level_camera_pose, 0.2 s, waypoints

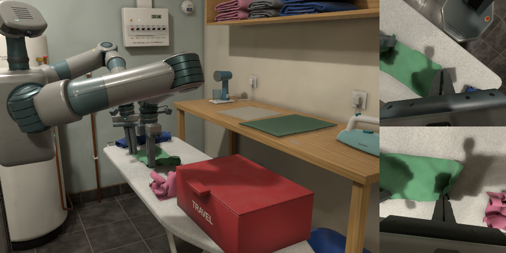R -155 471 1236, 1 100 0, 46 0 -89, 2. L -252 476 1390, 10 99 -3, -95 10 31, 6. Base. Camera 1369, 0 25 97, 100 2 0
R461618559501600500546500411002 L437619598510599497405510531006 B500500500

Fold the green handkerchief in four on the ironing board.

R461618559501600500546500411000 L437619598510599497405511530008
